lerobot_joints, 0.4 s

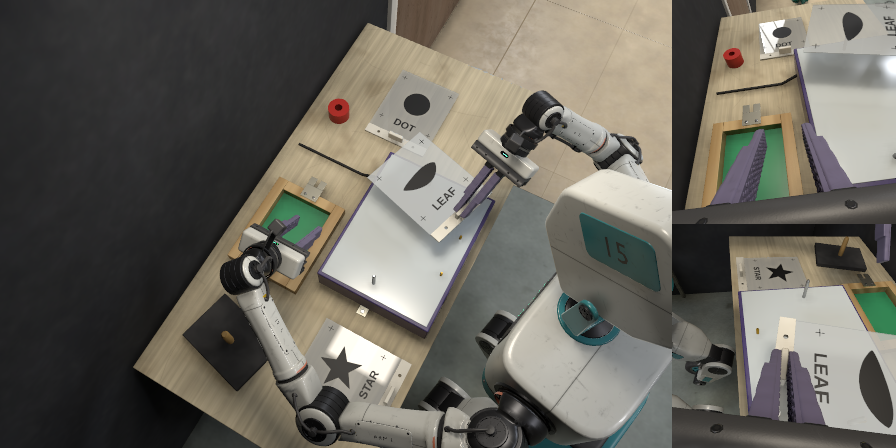R joints 37 45 -14 125 -81 93 -25, 372 -114 185, 5 72 -69, 100 -7 0, 8. L joints 63 32 -32 74 -91 91 -47, 595 142 185, 16 -71 -68, -97 -22 0, 44. Torso joints 281. Base. Camera 173 429 1377, 29 -26 -92, -73 -68 -4
{"right_j1.pos": 37.1, "right_j2.pos": 44.7, "right_j3.pos": -14.0, "right_j4.pos": 125.3, "right_j5.pos": -80.8, "right_j6.pos": 93.2, "right_j7.pos": -25.2, "right_grip.pos": 6, "left_j1.pos": 63.4, "left_j2.pos": 32.0, "left_j3.pos": -31.5, "left_j4.pos": 73.9, "left_j5.pos": -90.5, "left_j6.pos": 91.0, "left_j7.pos": -46.9, "left_grip.pos": 34, "t1.pos": 281.1, "forward.pos": 0.0, "left.pos": 0.0, "turn_left.pos": 0.0}

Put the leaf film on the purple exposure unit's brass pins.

{"right_j1.pos": 40.6, "right_j2.pos": 35.3, "right_j3.pos": -24.0, "right_j4.pos": 122.3, "right_j5.pos": -81.4, "right_j6.pos": 96.4, "right_j7.pos": -32.6, "right_grip.pos": 0, "left_j1.pos": 63.3, "left_j2.pos": 32.0, "left_j3.pos": -31.5, "left_j4.pos": 73.9, "left_j5.pos": -90.5, "left_j6.pos": 91.0, "left_j7.pos": -47.0, "left_grip.pos": 34, "t1.pos": 281.6, "forward.pos": -0.1, "left.pos": 0.0, "turn_left.pos": 0.0}
